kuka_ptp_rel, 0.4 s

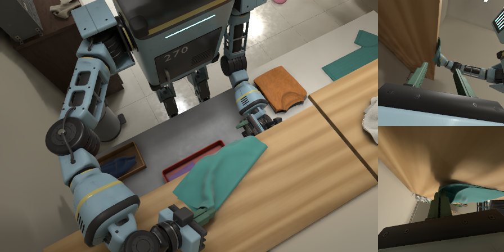R joints 108 37 -90 52 142 -83 68, 602 -213 416, -2 78 -62, -81 -38 -45, 2. L joints 22 -7 -6 78 133 -77 -92, 442 26 279, 16 -67 73, -98 -5 17, 60. Torso joints 500. Base. Camera 610 -234 1045, -35 13 -93, 47 88 -6

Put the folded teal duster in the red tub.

R: PTP_REL {A1 -0.02, A2 -0.01, A3 0.02, A4 -0.16, A5 0.03, A6 -0.10, A7 -0.10}
R: GRIP(3.0)
L: PTP_REL {A1 0.48, A2 -1.22, A3 -0.84, A4 -0.78, A5 0.51, A6 1.62, A7 -0.97}
L: GRIP(53.9)
